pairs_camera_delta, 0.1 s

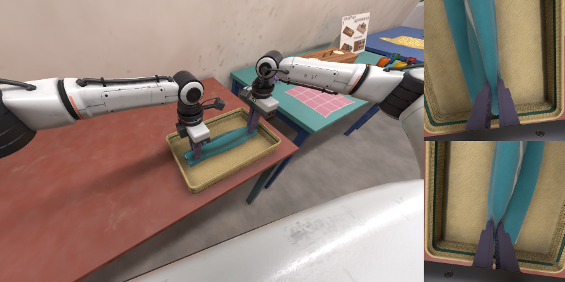R 163 -51 602, 0 64 76, -50 -66 56, 5. L -57 45 522, -1 64 77, 50 66 -55, 11. Base. Head -18 50. Camera 1288, 0 -64 -77

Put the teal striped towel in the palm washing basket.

R: position x=+3 y=+4 z=-5 rotation rx=-0.1 ry=+0.0 rz=+0.0 grip=-5 | L: position x=+3 y=+3 z=-5 rotation rx=+0.0 ry=-0.1 rz=+0.2 grip=-5 | base forward=+0 left=+0 turn_left=+0.0 | head pan=+0.1 tilt=+0.0
